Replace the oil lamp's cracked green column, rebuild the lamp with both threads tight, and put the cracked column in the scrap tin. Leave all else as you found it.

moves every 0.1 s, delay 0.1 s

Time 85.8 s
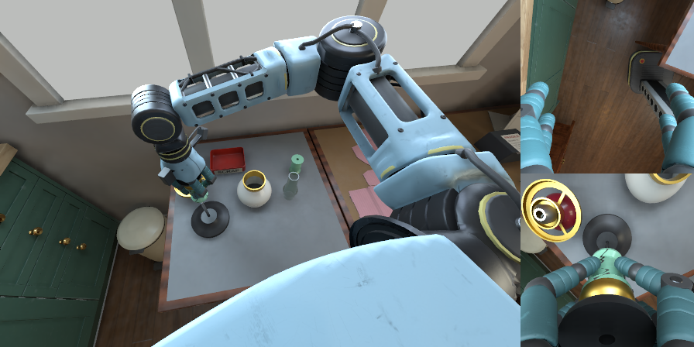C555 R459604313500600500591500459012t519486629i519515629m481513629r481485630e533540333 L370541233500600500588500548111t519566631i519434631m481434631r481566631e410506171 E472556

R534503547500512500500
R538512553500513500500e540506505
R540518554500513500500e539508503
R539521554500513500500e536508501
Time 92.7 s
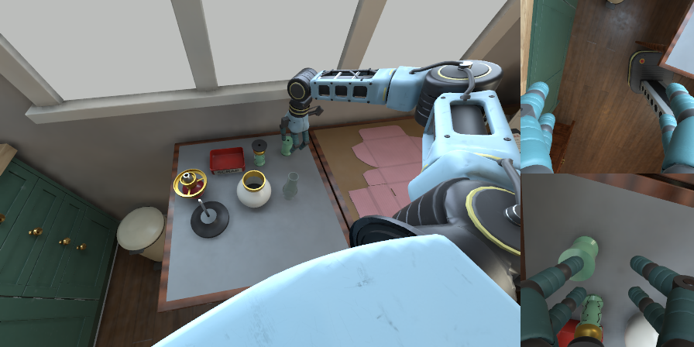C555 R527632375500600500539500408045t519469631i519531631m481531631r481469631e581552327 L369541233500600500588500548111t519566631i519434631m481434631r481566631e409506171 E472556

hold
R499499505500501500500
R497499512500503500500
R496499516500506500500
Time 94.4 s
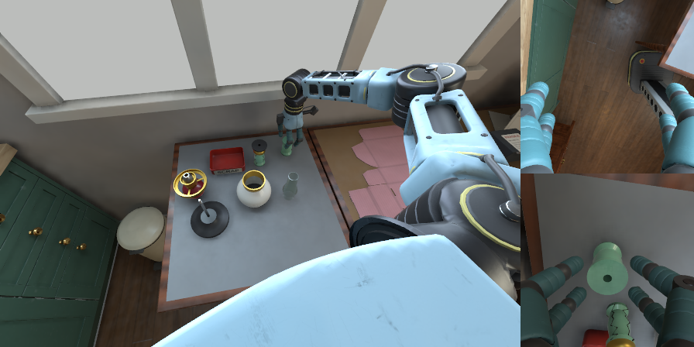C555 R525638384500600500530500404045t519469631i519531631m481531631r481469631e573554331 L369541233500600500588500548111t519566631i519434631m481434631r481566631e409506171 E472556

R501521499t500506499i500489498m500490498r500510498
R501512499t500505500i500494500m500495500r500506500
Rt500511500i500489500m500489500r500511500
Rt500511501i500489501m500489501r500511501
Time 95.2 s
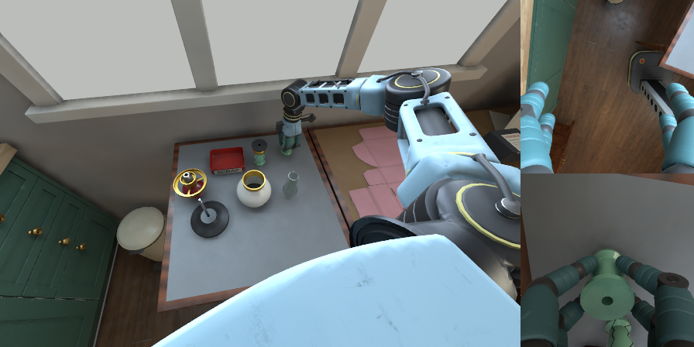C555 R525645384500600500530500405017t519483631i519516631m481517631r481483631e570557331 L370540233500600500588500548111t519566631i519434631m481434631r481566631e409506171 E472556

Ri500488494m500488494r500513494
Ri500489495m500489495
hold
hold
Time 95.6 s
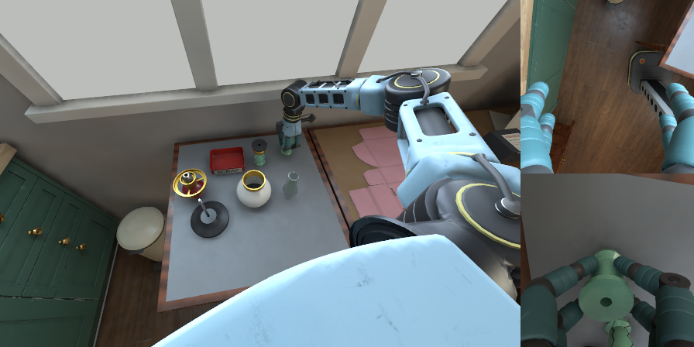C555 R525645384500600500530500405014t519484630i519514630m481515630r481485630e570557331 L370540233500600500588500548111t519566631i519434631m481434631r481566631e409506171 E472556

R501489499500498500500
R500478499500495500500
R497463495500491500500
R492451490500487500500
R483445480500484500500t499508497i500487495m500487495r500513495e512477497
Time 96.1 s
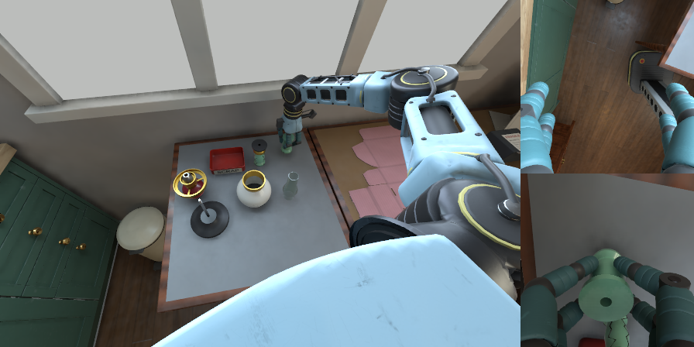C555 R525639383500600500535500406014t519484630i519514630m481515630r481485630e572555331 L370540233500600500588500548111t519566631i519434631m481434631r481566631e409506171 E472556

R474444471500482500500t499509496i500485493m500485494r500516493e508477497
R466449462500482500500t499511495i500483492m500483493r500518492e503480499
R460455456500482500500e499484500
R456462451499482500500t499510496e491485503
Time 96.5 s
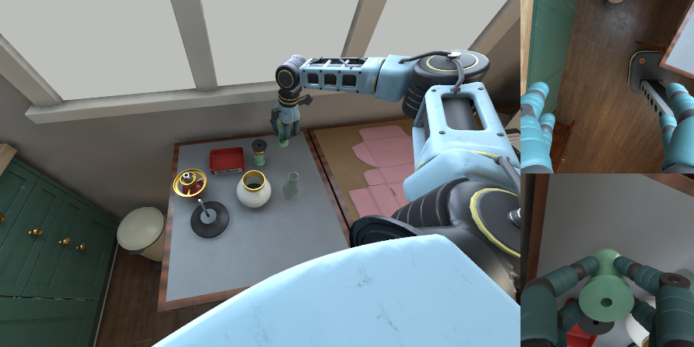C555 R517623376500600501551501414013t519485629i519514630m481515630r481485630e576549330 L370541233500600500588500548111t519566631i519434631m481434631r481566631e409506171 E472556

R454467449499481500500
R453472447499482500500
R452476446499482500500
R451479444499482500500
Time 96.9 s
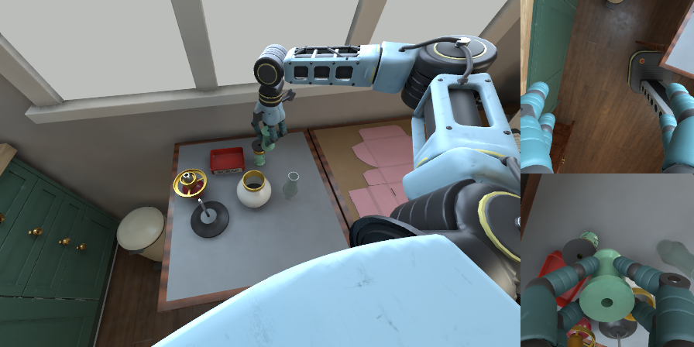C555 R503611360500600501568501426012t519485629i519514630m481515630r481486630e573544331 L370541233500600500588500548111t519566631i519434631m481434631r481566631e409506171 E472556

R450481444499481500500e465488508
R450484444500481500500e459489508
R450487444500482500500e455488506
R450489443499482501500
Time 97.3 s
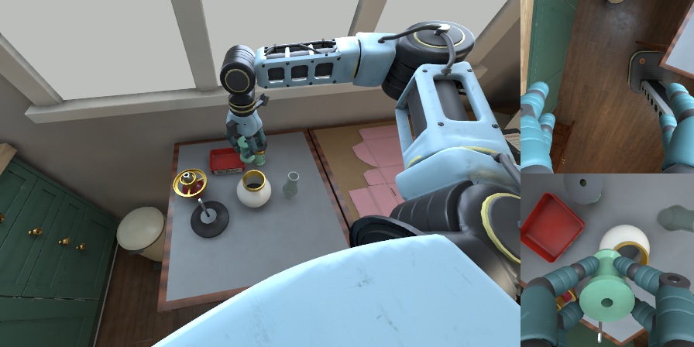C555 R487605343501600501581500442012t519485629i519514630m481515630r481486630e562541333 L370540233500600500588500548111t519566631i519434631m481434631r481566631e410506171 E472556

R450492444499482501500
R450494444499482501500
R452497446499482501500e444497495
R459502453499482501500
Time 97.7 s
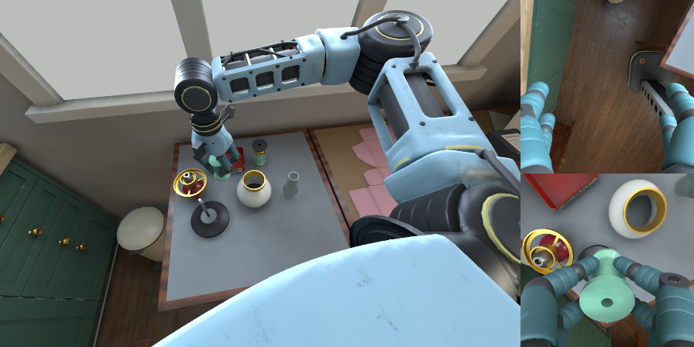C555 R470602325501600501591500460012t519485629i519514630m481515630r481486630e546538334 L370541233500600500588500548111t519566631i519434631m481434631r481566631e410506171 E472556

R469506463500482501500
R482511477500485501500
R492514488500489501500
R498511496
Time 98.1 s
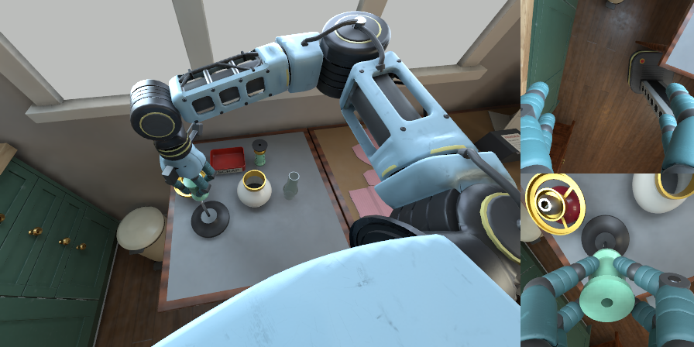C555 R460603313500600500597500476012t519485629i519514630m481515630r481486630e533539332 L370541233500600500588500548111t519566631i519434631m481434631r481566631e410506171 E472556

hold
hold
hold
hold
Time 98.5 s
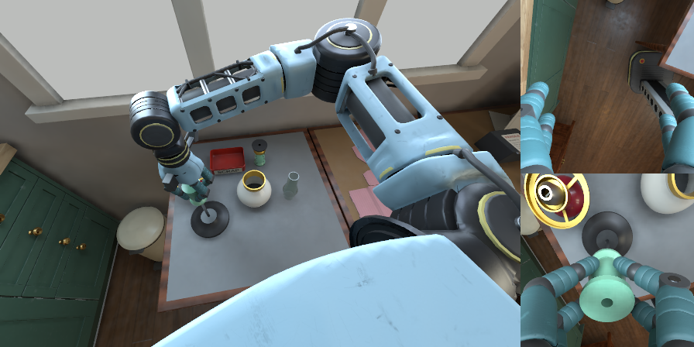C555 R458607311500600500599500483012t519485629i519514630m481515630r481486630e531540332 L370541233500600500588500548111t519566631i519434631m481434631r481566631e410506171 E472556

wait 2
R502499500
R503499500
hold
R502499500
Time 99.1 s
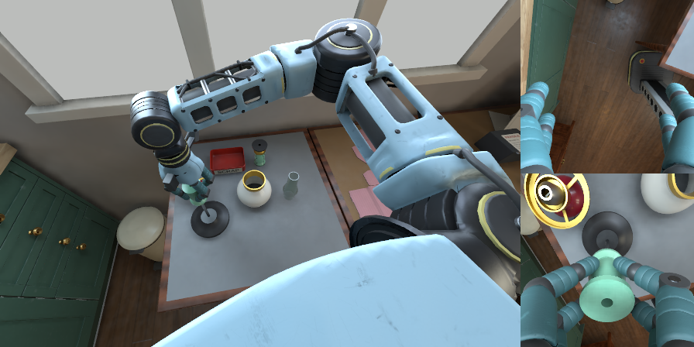C555 R458607311500600500599500483012t519485629i519514630m481515630r481486630e531540332 L370541233500600500588500548111t519566631i519434631m481434631r481566631e410506171 E472556

hold
Ri501484493m501482492r501517492
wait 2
R502500500
R501502500
R501505500
R501506499
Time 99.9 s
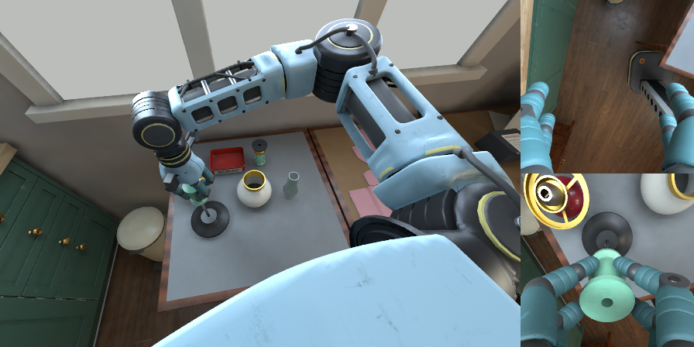C555 R458607312500600500599500483012t519485629i519514630m481515630r481486630e531541332 L370541233500600500588500548111t519566631i519434631m481434631r481566631e410506171 E472556

R501507499
R501506499
R502505500
R502503500
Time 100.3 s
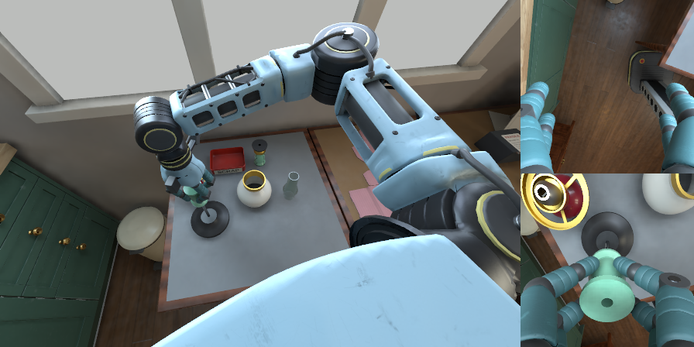C555 R458610311500600500599500483012t519485629i519514630m481515630r481486630e531542332 L370541233500600500588500548111t519566631i519434631m481434631r481566631e410506171 E472556

hold
hold
hold
R501512499
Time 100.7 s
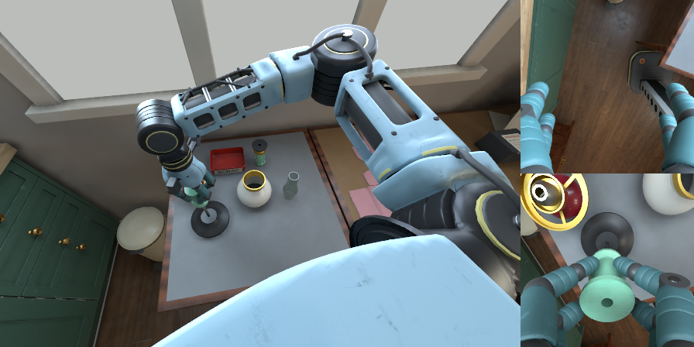C555 R458611312500600500599500483012t519485629i519514630m481515630r481486630e531542332 L370541233500600500588500548111t519566631i519434631m481434631r481566631e410506171 E472556

R501527499
R501541499e492518499
R502548500e492521499
R502551499500500500500e493523498
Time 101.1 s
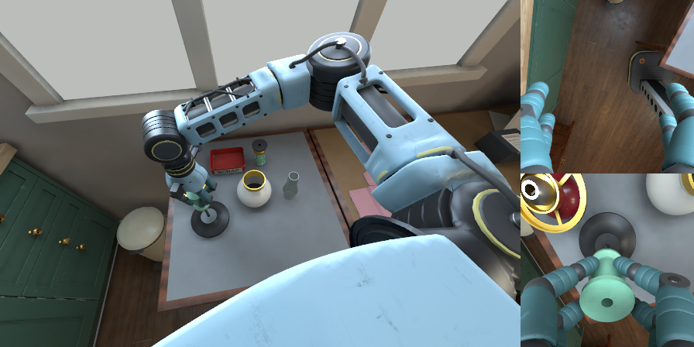C555 R458618312500600500599500483012t519485629i519514630m481515630r481486630e530546332 L370541233500600500588500548111t519566631i519434631m481434631r481566631e410506171 E472556

R502549499e491522497
R502539499e493520497
R502528499t499507497i501488495m501486494r501513494e496515498
R501515500t500502499i500496498m500495498r500505498e499509499
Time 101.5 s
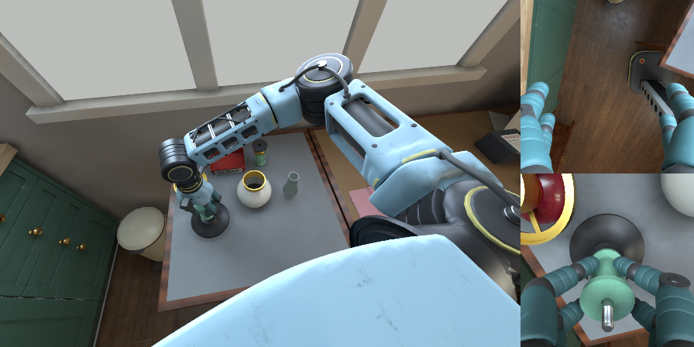C555 R458634311501600500599499483012t519485629i519514630m481515630r481486630e527553332 L370541233500600500588500548111t519566631i519434631m481434631r481566631e410506171 E472556

Rt500499500i500501500m500501500r500499500e498505499
R501502500t500497500i500503500m500503500r500497500
Rt500495500i500505500m500505500r500495500
Rt500485501i500516501m500514501r500485501
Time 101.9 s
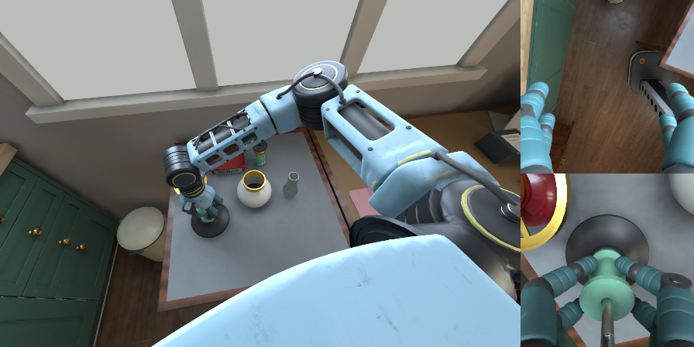C555 R458638312500600500599500483016t519483629i519516630m481517630r481483630e527555331 L370541233500600500588500548111t519566631i519434631m481434631r481566631e410506171 E472556

Ri500518501m500514501r500483501
Rt499491501i500513501m500510501r500489501
R502499499i500505500
hold
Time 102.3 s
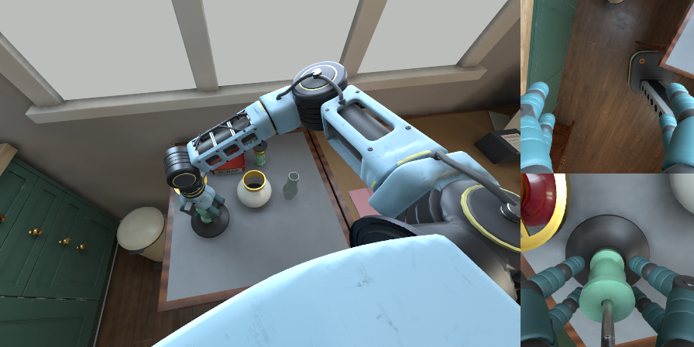C555 R458638312500600500599500483045t519470630i519531631m481529631r481469631e527555331 L370541233500600500588500548111t519566631i519434631m481434631r481566631e410506171 E472556

Ri500499500
R501494500
R501485500500502500500
R501471500500505500500
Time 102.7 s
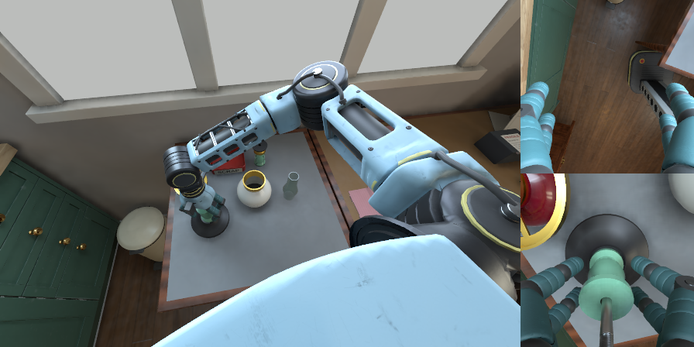C555 R458637312500600500599500483046t518469631i519531631m481531631r481468631e527555331 L370541233500600500588500548111t519566631i519434631m481434631r481566631e410506171 E472556

R501458499500509500500
R501449499500512500500e506474502
R502445499500514500500e505472501
R504449503500514500500t500496500i500504500m500505500r500496500e508474501
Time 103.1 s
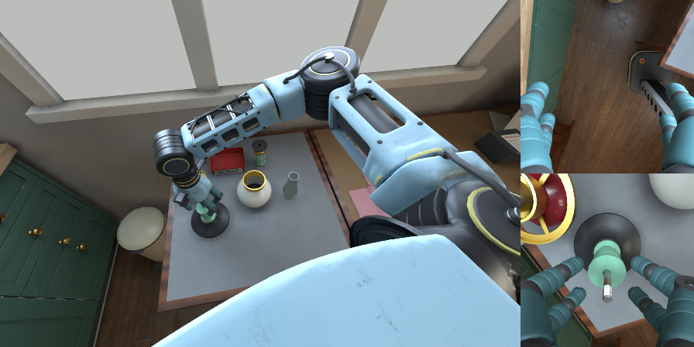C555 R458624311500600500596500473046t518469631i519531631m481531631r481468631e529550332 L370541233500600500588500548111t519566631i519434631m481434631r481566631e410506171 E472556

R508456509500514500500
R515467520499514500500m500504500r500497500
R524479534499515500500
R532491545500515500500
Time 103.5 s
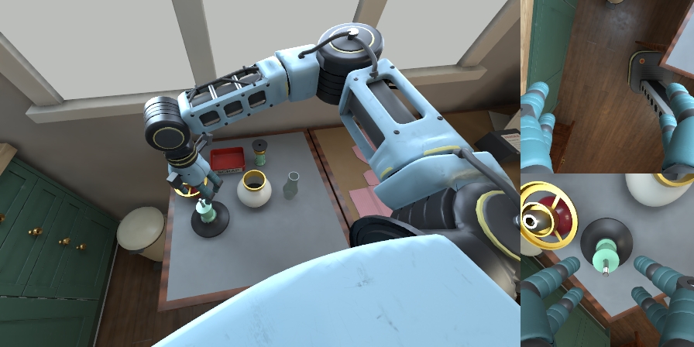C555 R461610316500600500591500458053t518466631i519534631m481535631r481465631e533542333 L370541233500600500588500548111t519566631i519434631m481434631r481566631e410506171 E472556

R537499552500515500500
R539506554500515499500e538503503
R539511554500515499500e535503501
R538514554500515499500
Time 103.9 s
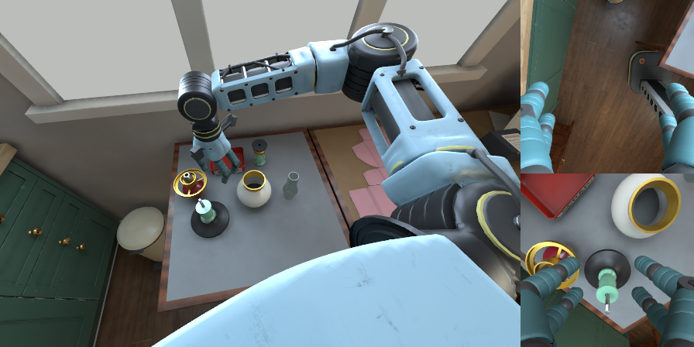C555 R472610332500600500582500443053t518465631i519535631m481535631r481465631e546542335 L370541233500600500588500548111t519566631i519434631m481434631r481566631e410506171 E472556

R538516554501514500500
R538517554501514500500
R539518553501515500500
R538519552501515500500
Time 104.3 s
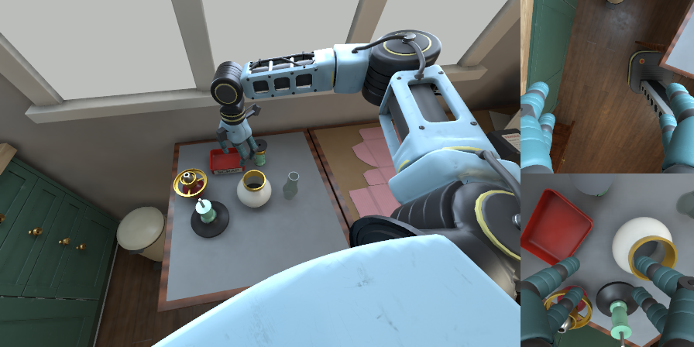C555 R483615350500600499572500431053t518465631i519535631m481535631r481465631e556545335 L370541233500600500588500548111t519566631i519434631m481434631r481566631e410506171 E472556

R537520551501515500500e511508499
R532518545501513500500
R526515536501510499500
R518510524501506500500
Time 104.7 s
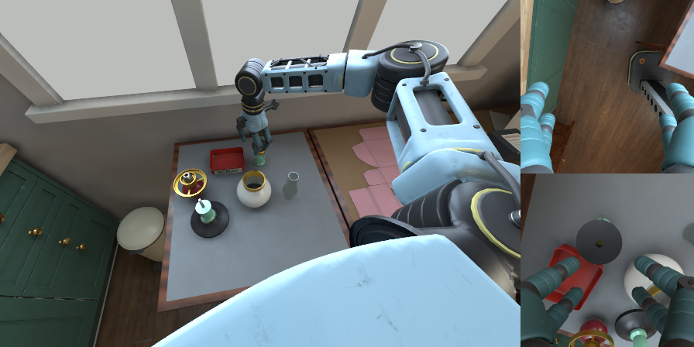C555 R493621364500600499561500421053t518465631i519535631m481535631r481465631e561548334 L370541233500600500588500548111t519566631i519434631m481434631r481566631e410506171 E472556

hold
R505502505
hold
hold
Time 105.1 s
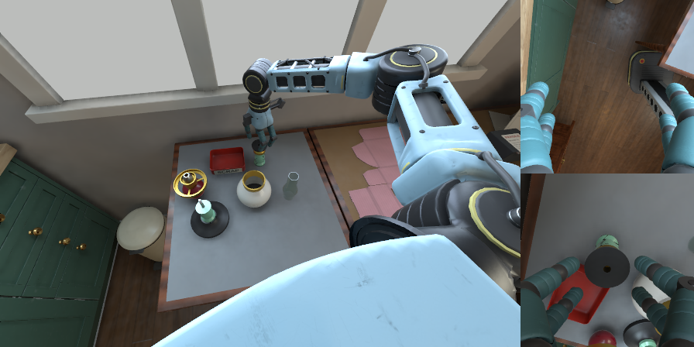C555 R498624371500600500557500418053t518465631i519535631m481535631r481465631e562549334 L370541233500600500588500548111t519566631i519434631m481434631r481566631e410506171 E472556

hold
hold
hold
R500499499
R499499498
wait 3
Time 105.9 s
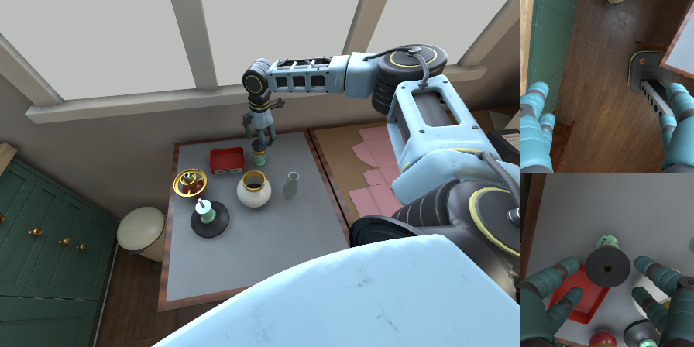C555 R497624371500600500557500418053t518465631i519535631m481535631r481465631e562549334 L370541233500600500588500548111t519566631i519434631m481434631r481566631e410506171 E472556

hold
R502509500
R502519500
R502528499
R502530499t500506500i500494500m500494500r500506500
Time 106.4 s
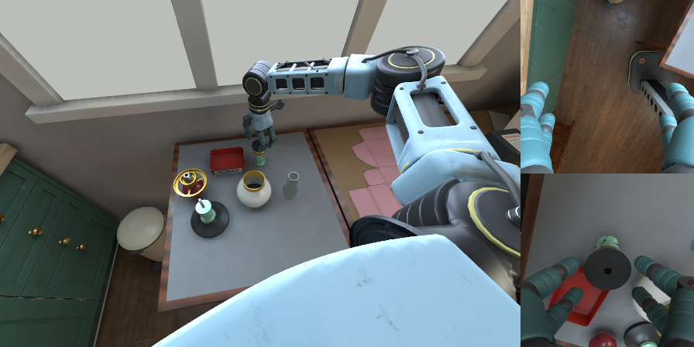C555 R497626371500600500557500418053t518465631i519535631m481535631r481465631e562550334 L370541233500600500588500548111t519566631i519434631m481434631r481566631e410506171 E472556

R502526499t500501500i500498500m500498500r500502500
R501519499t500506500i500491499m500491499r500509499
R501512499t500505500i500495500m500495500r500505500
R501505500500500500500t500510500i500490500m500490500r500510500
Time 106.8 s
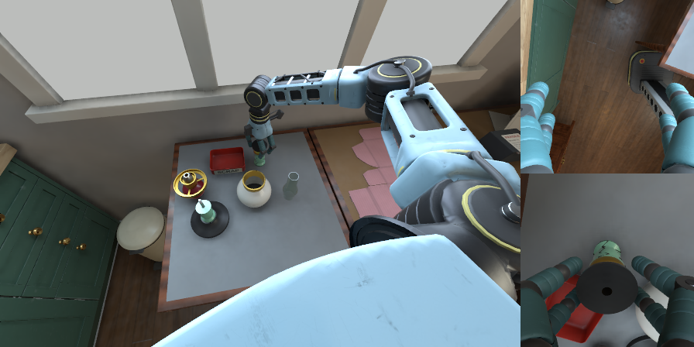C555 R498635371500600500557500418047t518468631i519531631m481531631r481469631e560554334 L370541233500600500588500548111t519566631i519434631m481434631r481566631e410506171 E472556

Rt500511500i500489500m500489500r500511500
R501500499t500511500i500489500m500488500r500512500
Rt500502499i500497499m500496499r500504499
R501500499500499500500t500504498i500493498m500492497r500508497
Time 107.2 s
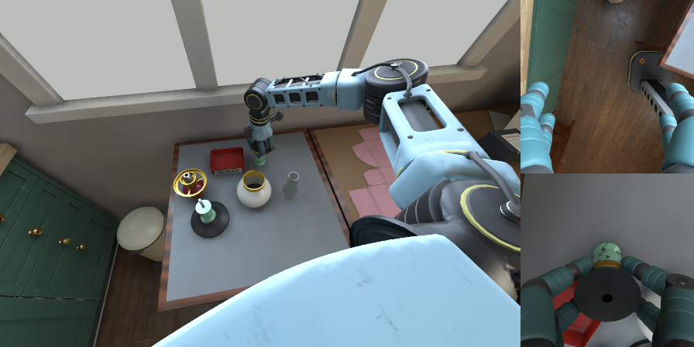C555 R498636371500600500557500418024t518480631i519520631m481521631r481480631e560555334 L370541233500600500588500548111t519566631i519434631m481434631r481566631e410506171 E472556

Rt500507497i500489496m500488495r500511495
hold
Rr500511496
hold
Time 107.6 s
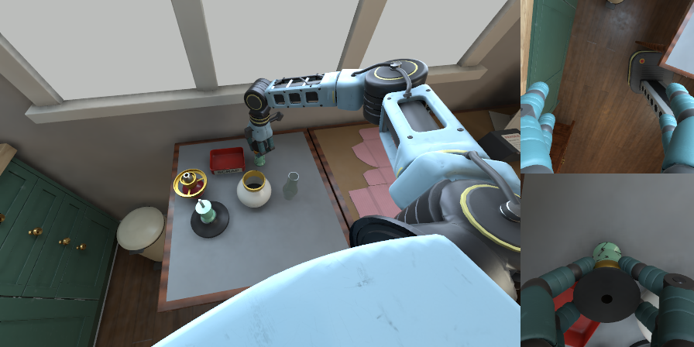C555 R498636371500600500558500418021t519481630i519518630m481519630r481482630e560555334 L370541233500600500588500548111t519566631i519434631m481434631r481566631e410506171 E472556

hold
R501489499500499500500
R500480498500496500500e503490500
R496472492500492500500e503484500
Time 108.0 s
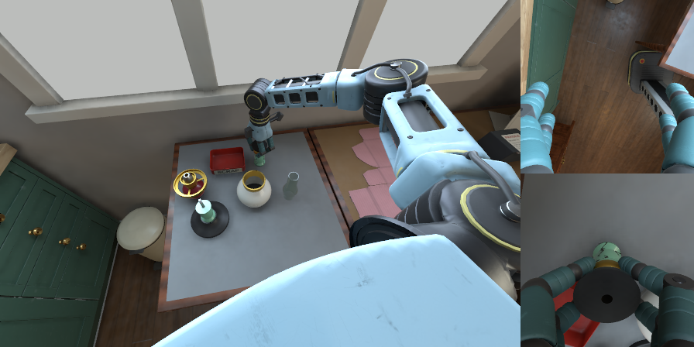C555 R498636371500600500558500418021t519481630i519518630m481519630r481482630e560555334 L370541233500600500588500548111t519566631i519434631m481434631r481566631e410506171 E472556

R490468484500488500500
R482468471500485500500t500507498i500488496m500487496r500512496
R474470460500484500500t500508498i500486495m500485495r500514495
R469473452500484500500t500509497i500485494m500484494r500516494
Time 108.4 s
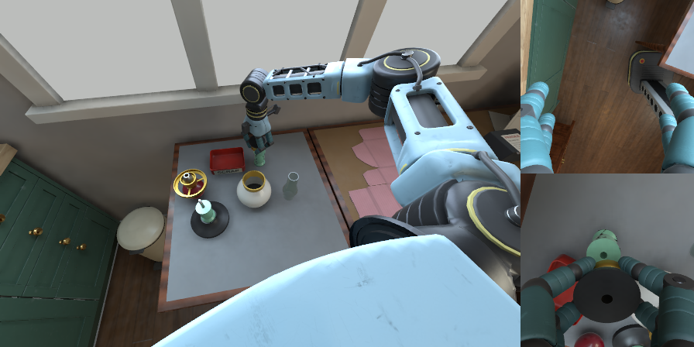C555 R495627366500600500567500426021t519482630i519518630m481519630r481482630e561550334 L370541233500600500588500548111t519566631i519434631m481434631r481566631e409506171 E472556

R466476448500484500500
R465479446500484500500e481489502
R465481445499484500500e475489502
R465483445499484500500
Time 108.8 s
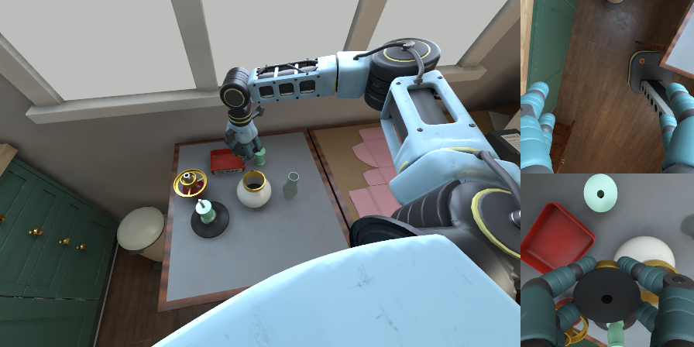C555 R484619351500600501579500439019t519482630i519517630m481518630r481482630e557547335 L370541233500600500588500548111t519566631i519434631m481434631r481566631e410506171 E472556

R465485445499484500500
R464487445499484500500
R464488445499484500500
R465491445499483500500e460495496
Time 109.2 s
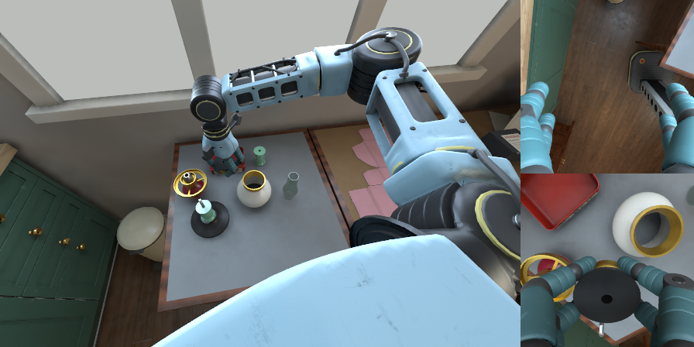C555 R472614333500600500589500454019t519482630i519517630m481518630r481482630e547544335 L370541233500600500588500548111t519566631i519434631m481434631r481566631e410506171 E472556

R467494448500483501500e460496494
R473499456500484501500e464498493
R480504467500485501500
R489510480499487501500
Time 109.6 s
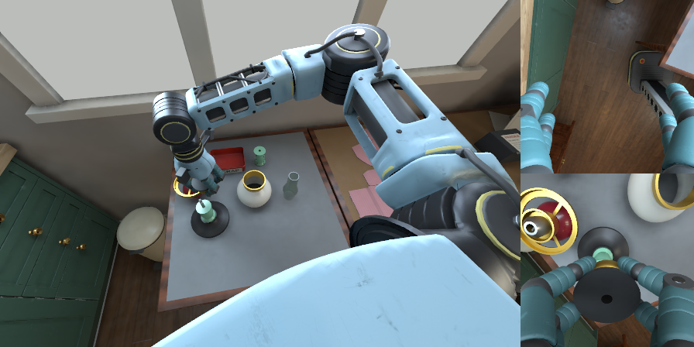C555 R462612316501600501596500472019t519482630i519517630m481518630r481482630e535542333 L370541233500600500588500548111t519566631i519434631m481434631r481566631e410506171 E472556

R495513491499491501500
R500511497
R501506499500497500500
hold
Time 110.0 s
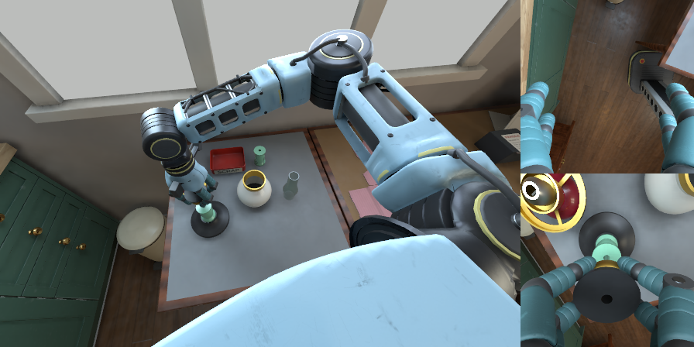C555 R458615311500600500599500483019t519482630i519517630m481518630r481482630e530544332 L370540233500600500588500548111t519566631i519434631m481434631r481566631e410505171 E472556

hold
hold
hold
hold
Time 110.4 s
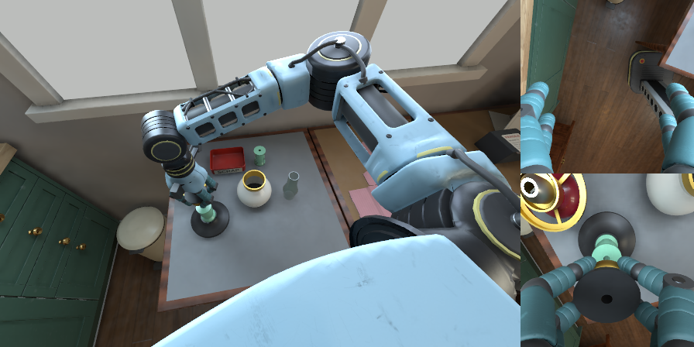C555 R458616311500600500599500484019t519482630i519517630m481518630r481482630e530544332 L370540233500600500588500548111t519566631i519434631m481434631r481566631e410506171 E472556

hold
R502499500
Rt499508497i501486494m501485494r501516494
R502499500
Ri501486494m501485494r501516494
Ri501486495m501485495r501516494
Ri501486495m501485495r501516494
Ri501486495m501485495r501516494
R501500500i501486494m501485494r501516494
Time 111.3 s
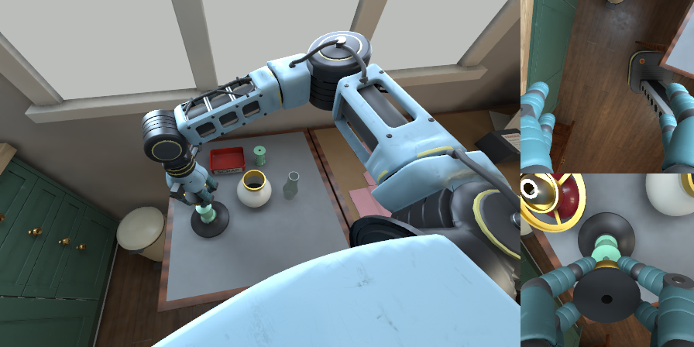C555 R458616311500600500599500484019t519482630i519517630m481518630r481482630e530544332 L370540233500600500588500548111t519566631i519434631m481434631r481566631e410506171 E472556

R501502500i501486494m501485494r501516494
R501504499i501486494m501485494r501516494
R501506499i501486495m501485495r501516494
R501506499i501486495m501485495r501516494
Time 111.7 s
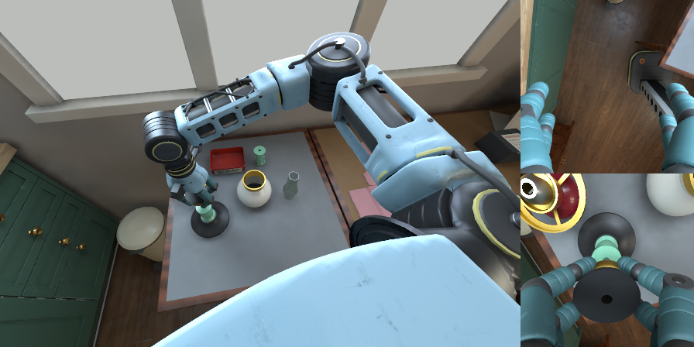C555 R458617312500600500599500484019t519482630i519517630m481518630r481482630e530545332 L370540233500600500588500548111t519566631i519434631m481434631r481566631e410506171 E472556

R501506500i501486495m501485495r501516494
R501506500i501486494m501485494r501516494
R501506500i501486494m501485494r501516494
R502506499i501486494m501485494r501516494
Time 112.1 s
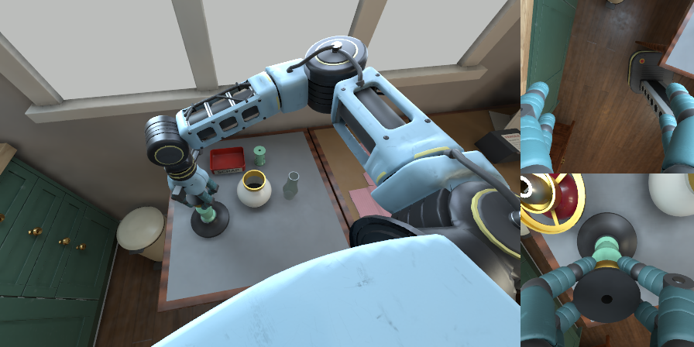C555 R458619312500600500599500484019t519482629i519517630m481518630r481482630e530546332 L370540233500600500588500548111t519566631i519434631m481434631r481566631e410506171 E472556

R502506499i501486494m501485494r501516494
R502507499i501486494m501485494r501516494
R501507500i501486495m501485495r501516494
R501505500i501486495m501485495r501516494
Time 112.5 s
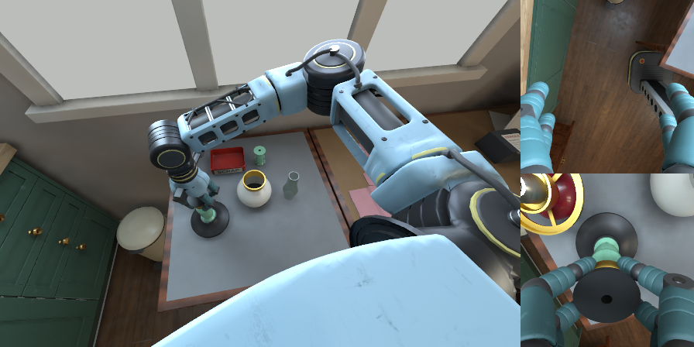C555 R458621311500600500599500484019t519482629i519517630m481518630r481482630e529547332 L370540233500600500588500548111t519566631i519434631m481434631r481566631e410506171 E472556

Ri502486495m502485495r502516494
Ri502486494m502485494r502516494
Rt499507498i502486494m502485494r502516494
Ri502486494m502485494r502516494
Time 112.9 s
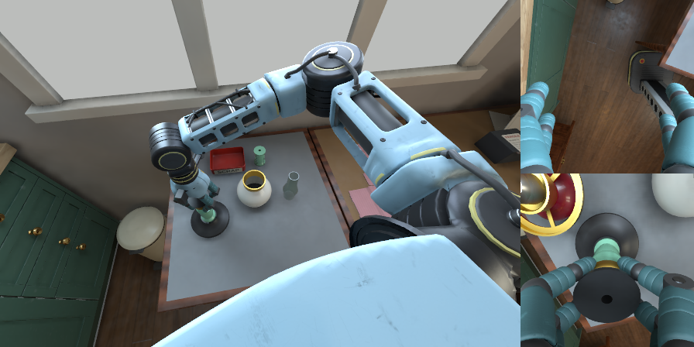C555 R458623312500600500599500484019t519482629i519517630m481518630r481482630e529548332 L370540233500600500588500548111t519566631i519434631m481434631r481566631e410506171 E472556

Ri502486494m502485494r502516494
R501501499i502486495m502485494r502516494
R501507499i502486494m502485494r502516494
R502514499i502486494m502485494r502516494
